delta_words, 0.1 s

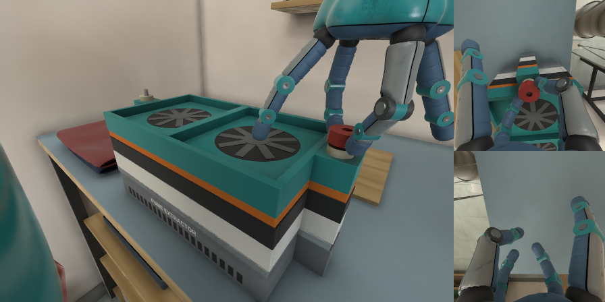R 313 14 43, 0 100 0, 100 0 10, 20, tips 0 -20 123, 75 0 122, 0 14 124, -32 0 123. L 108 71 176, 0 100 -1, -4 -1 -100, 23, tips 0 18 123, 84 0 118, 0 -18 123, -77 0 121. Base. Head 47 27. Camera 243, 0 45 89, 100 0 0

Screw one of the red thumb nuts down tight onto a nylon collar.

R right 0 open 1t500500500i500500500m500500500r500500500 L up 1 cw 8 close 15t500491496i501500499m500512494r500500500 B500500500 E499500
